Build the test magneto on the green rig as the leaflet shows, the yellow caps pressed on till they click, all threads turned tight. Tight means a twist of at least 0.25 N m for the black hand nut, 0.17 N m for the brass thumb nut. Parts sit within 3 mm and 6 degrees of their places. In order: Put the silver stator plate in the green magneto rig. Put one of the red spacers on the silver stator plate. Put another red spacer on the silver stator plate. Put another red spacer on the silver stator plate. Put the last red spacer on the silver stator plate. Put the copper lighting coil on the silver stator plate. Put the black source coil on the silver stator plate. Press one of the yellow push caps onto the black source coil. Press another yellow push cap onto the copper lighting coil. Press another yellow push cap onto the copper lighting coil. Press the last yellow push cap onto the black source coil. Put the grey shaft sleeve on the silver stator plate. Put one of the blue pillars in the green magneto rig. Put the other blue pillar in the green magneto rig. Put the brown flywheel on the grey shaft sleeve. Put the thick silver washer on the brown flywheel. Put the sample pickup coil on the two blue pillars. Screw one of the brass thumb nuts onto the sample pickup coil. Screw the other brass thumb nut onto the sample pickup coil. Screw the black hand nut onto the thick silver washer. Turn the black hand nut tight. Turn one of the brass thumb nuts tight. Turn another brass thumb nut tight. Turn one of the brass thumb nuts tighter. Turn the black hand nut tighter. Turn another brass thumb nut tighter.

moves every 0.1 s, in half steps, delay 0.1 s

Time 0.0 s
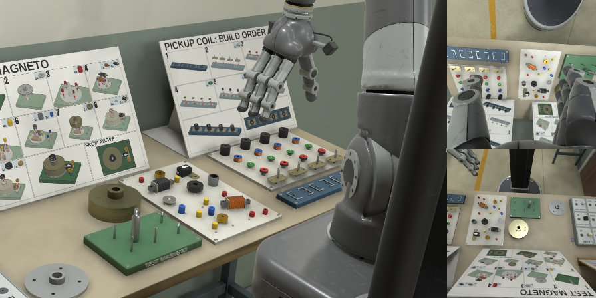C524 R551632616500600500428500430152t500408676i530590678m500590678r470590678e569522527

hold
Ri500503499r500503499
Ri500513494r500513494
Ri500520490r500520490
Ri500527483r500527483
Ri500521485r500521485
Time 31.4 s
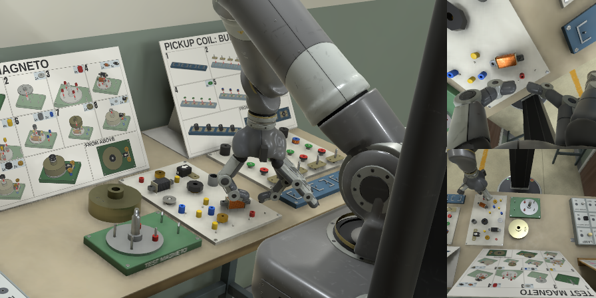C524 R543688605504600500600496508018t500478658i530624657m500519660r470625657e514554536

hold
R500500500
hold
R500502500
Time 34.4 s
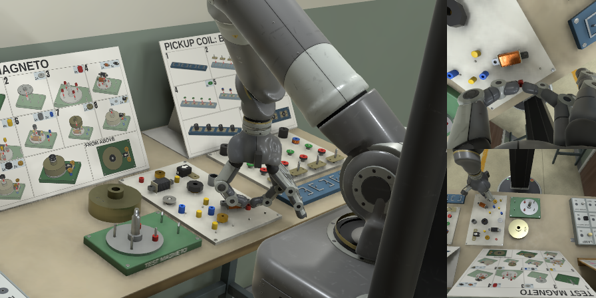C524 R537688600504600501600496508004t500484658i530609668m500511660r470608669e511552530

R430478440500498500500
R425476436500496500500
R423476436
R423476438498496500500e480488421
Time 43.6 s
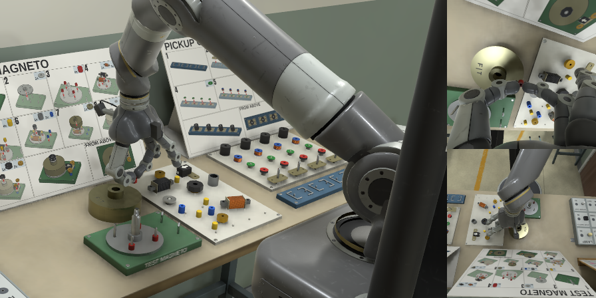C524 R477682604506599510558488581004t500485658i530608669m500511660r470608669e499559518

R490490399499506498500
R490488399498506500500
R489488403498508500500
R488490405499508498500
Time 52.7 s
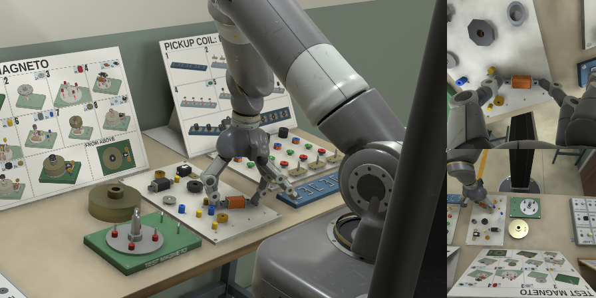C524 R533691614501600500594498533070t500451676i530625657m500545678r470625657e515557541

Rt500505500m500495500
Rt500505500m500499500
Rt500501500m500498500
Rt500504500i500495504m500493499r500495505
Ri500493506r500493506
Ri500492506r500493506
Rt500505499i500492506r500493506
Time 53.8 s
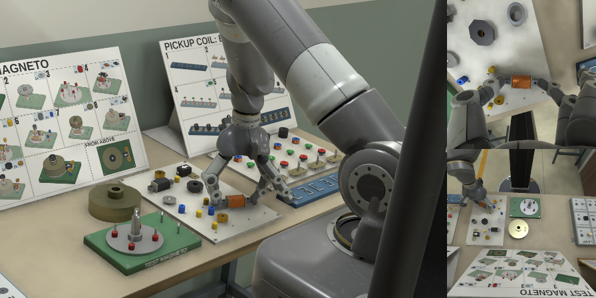C524 R533689613501600500594498533066t500454676i530611667m500543678r470613666e515555539

R482450479500494500500i500495503r500499501
R468446463500492500500r500502499
R452456443500488500500
R436468427500484500500
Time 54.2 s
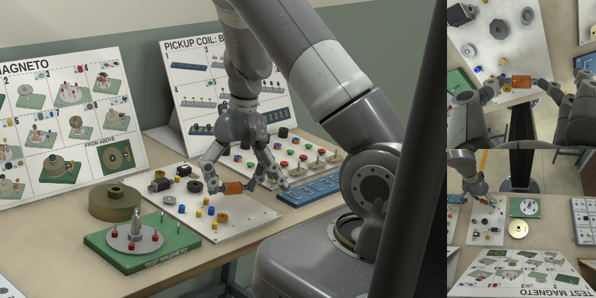C524 R528678607501600501593499538066t500454676i530605671m500543678r470611668e515546528

R431478419499482498500
R430482417498482500500
R430484417498480500500
R430484417500482500500
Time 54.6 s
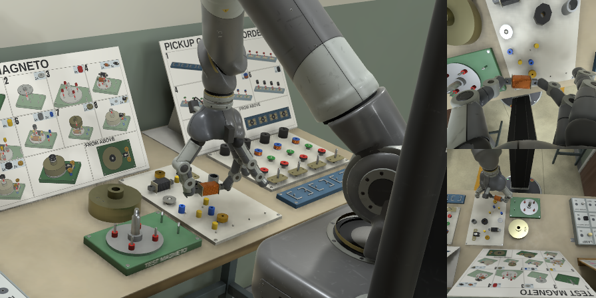C524 R513673590501600501587498550066t500454676i530605671m500543678r470611668e514539512

R427484418500482500500
R429486419498482500500
R431490421498482500500e498490440
R436498425498484500500e494496447
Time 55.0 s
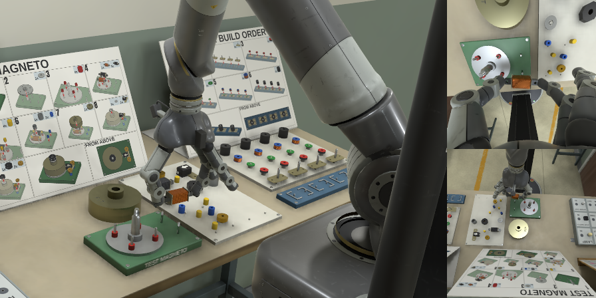C524 R498670572501600502579498561066t500454676i530605671m500543678r470611668e515535497

R449518440498486500500e487506468
R464538460500490502500e480516489
R482542481
R496532493
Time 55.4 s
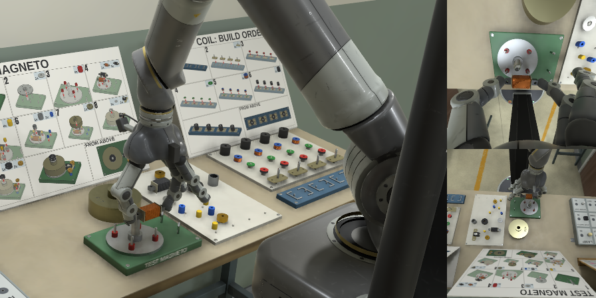C524 R487676560501600502573498568066t500454676i530605671m500543678r470611668e511538493

R500516498
R500504500500500500500
R500500500
hold
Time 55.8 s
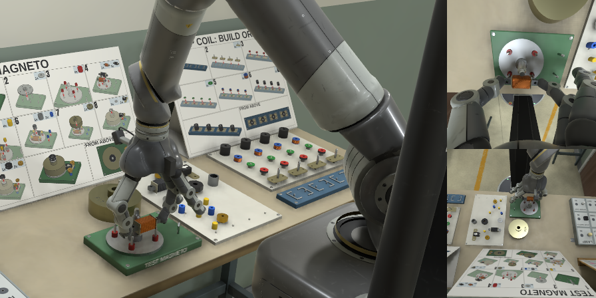C524 R487679559501600502573498568066t500454676i530605671m500543678r470611668e510539493

R500502500
R502510500
R502518499
R500522498
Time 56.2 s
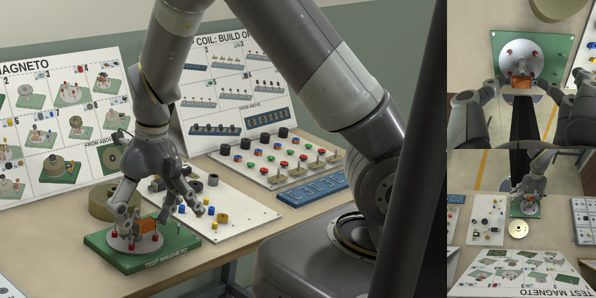C524 R487681559501600502573498569066t500454676i530605671m500543678r470611668e509540494

R500520500
R500522500
R500522500
R500512500
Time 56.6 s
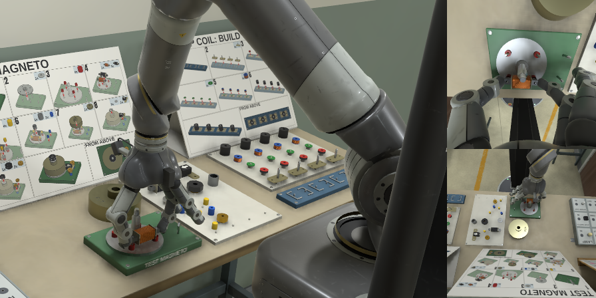C524 R487686559501600502573498569066t500454676i530605671m500543678r470611668e506543496

hold
hold
hold
R500502500t500502500m500497500r500501499
Rt500499500m500499500r500501500
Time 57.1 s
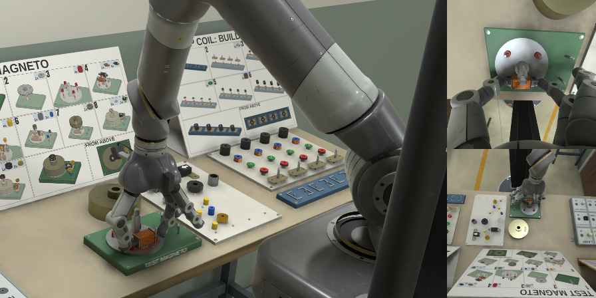C524 R487687559501600502573498568066t500454676i530605671m500543678r470611668e506543496

Rt500498500m500501500
Rt500497500m500503500r500501499
Rt500496500m500504500r500500501
Rm500504500r500498502
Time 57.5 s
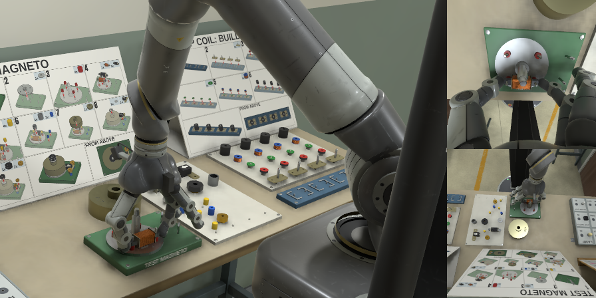C524 R487687559501600502573498568071t500451676i530605671m500546678r470612668e506543496

Ri500508495m500503500r500505496
Ri500512492r500508494
R500490500i500512492r500509493
R500476500i500510493r500509493
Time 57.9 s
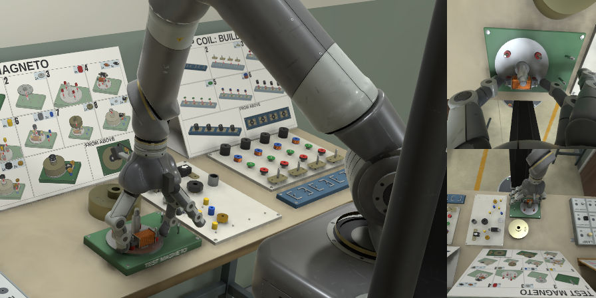C524 R487686559501600502573498568076t500449676i530616664m500548678r470618663e506542496

R500466500i500508494r500506495
R502466500
R502476500498498500500i500503497r500502498
R500488500r500501499
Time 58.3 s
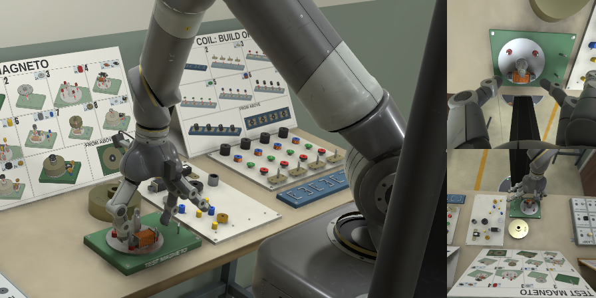C524 R487679559501600501572498569076t500449676i530623658m500548678r470623658e510539494

Rr500502498
hold
hold
R501484502t500509500m500492500r500502498
R501466504500502500500t500512500m500488500
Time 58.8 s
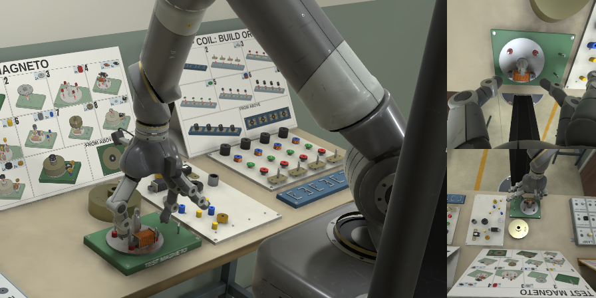C524 R487679559501600501572498569076t500449676i530624657m500548678r470623659e511538494

R504450517500510500500t500512500m500488500
R508444535500518500500t500512500m500488500
R511460564500532500500t500512500m500488500
R517484591500546500500t500502500m500496499
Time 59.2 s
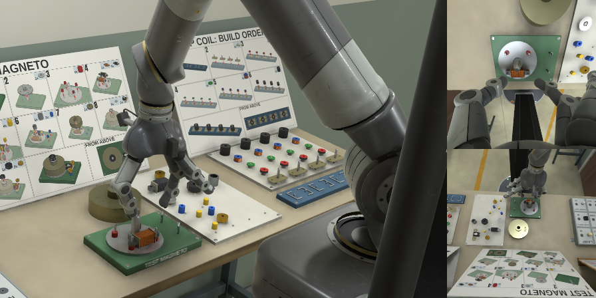C524 R488668565501600501579499561047t500463676i530624657m500533678r470622660e513536494

R520508612498556500500t500511497i500497503m500483495r500500499
R522518623500560500500t500502500i500501500m500499500r500503497
R523522625500562498500t500510498i500497503m500487497r500502498
R523522623500562500500t500500501i500501499m500504502r500505495
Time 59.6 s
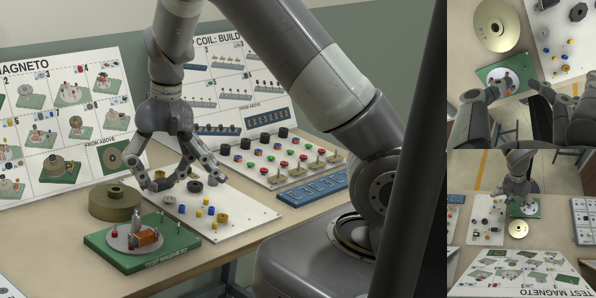C524 R493669590502600500597498522029t500471675i530624658m500523676r470620662e503549510

R523524623502562500500t500505499i500499501m500493498r500504497
R523524625502562500500t500498501i500502498m500506502r500503497
R523522623502562500500m500505502r500505496
R524522621502560500500
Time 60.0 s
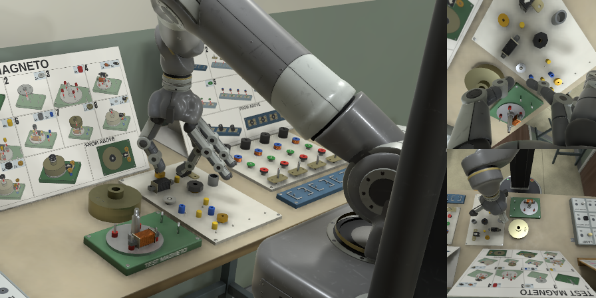C524 R498675617503600498597496474025t500473675i530624658m500522677r470622660e500567531

R521520614503556503500t500499501
R518520601503550503500
R515518584502542500500
R511516564502532500500
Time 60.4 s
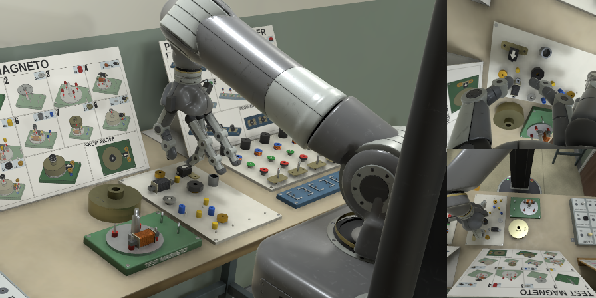C524 R502679640503600497578496438031t500472676i530625657m500525678r470624657e506584549

R507520541503520503500
R503524521503510503500
R498516508
hold
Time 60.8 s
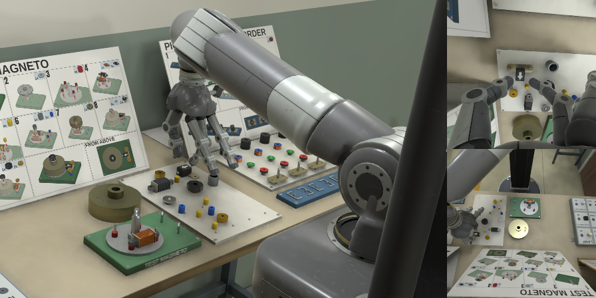C524 R504684648502600497569497427031t500472676i530625657m500526678r470624657e509590555

hold
hold
R500516498
R500532498
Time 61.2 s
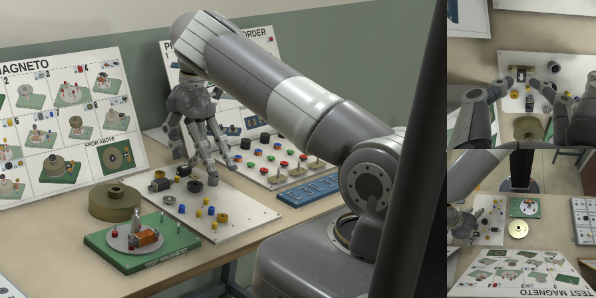C524 R503684648501600498569498428031t500472676i530625657m500526678r470624657e509590554

R500534498
R500524500
R502514499502500499500e491514496
hold
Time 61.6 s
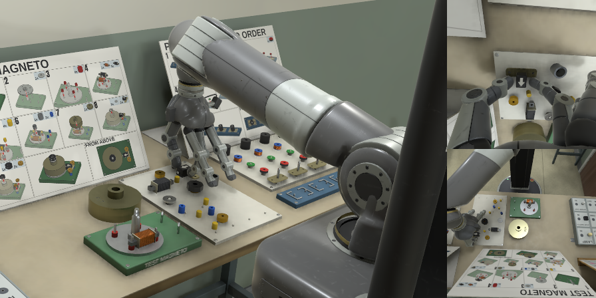C524 R503690648501600498569498428030t500472676i530625657m500526678r470624657e508593554

R500506500
R500506500498500500500
hold
hold
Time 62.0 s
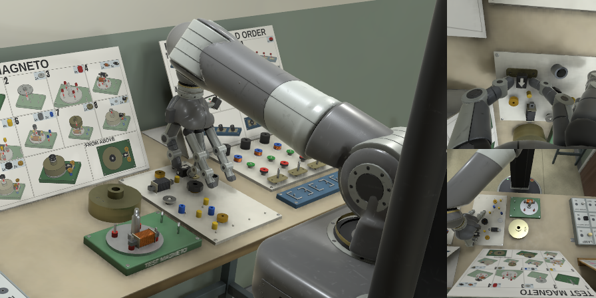C524 R503690648501600499569498428030t500472676i530625657m500526678r470624657e507594554

R502502499
Rt500499501
R500500500
Rt500499500
Rt500499500
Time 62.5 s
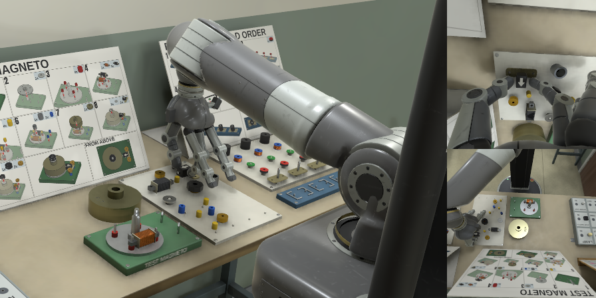C524 R503690648502600499569498428030t500472676i530625657m500526678r470624657e508594554

hold
Rt500504500m500496500
Rt500505500m500495500
Rt500505500m500495500
Rt500505500m500495500
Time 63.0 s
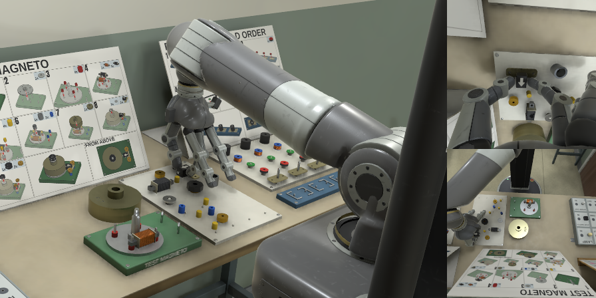C524 R503690648502600498569498428022t500475676i530625657m500521678r470624657e508594554

Rt500505500m500495500
Rt500505500m500499500
Rt500502499i500498502m500495498r500499501
Ri500494505r500495504
Rt500503499i500493506m500492498r500494505
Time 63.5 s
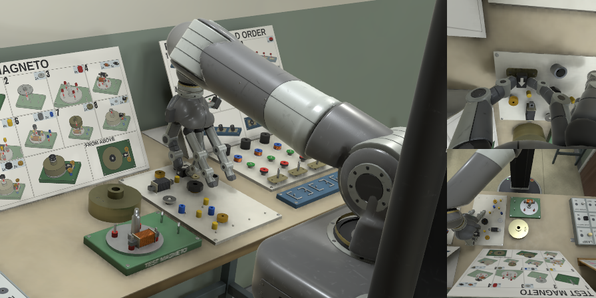C524 R503690648502600498569498428019t500478676i530622659m500520678r470623659e508594554

Ri500492506m500493498r500494505
Ri500492506r500493505
R500494500
R500486500i500496503r500495503
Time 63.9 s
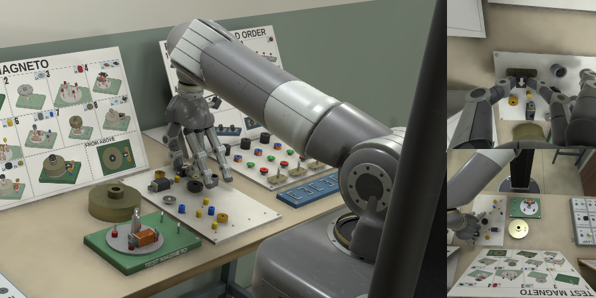C524 R503690648502600498569498428018t500478676i530613666m500519678r470614665e508593554

R502474499r500497502
R508466494
R524464479
R540466464
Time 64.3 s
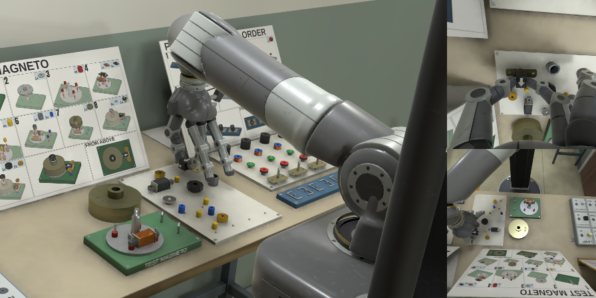C524 R506683646502600499569498428018t500478676i530611667m500519678r470611667e507588551

R556476448
R569488439
R573494436
R571498437
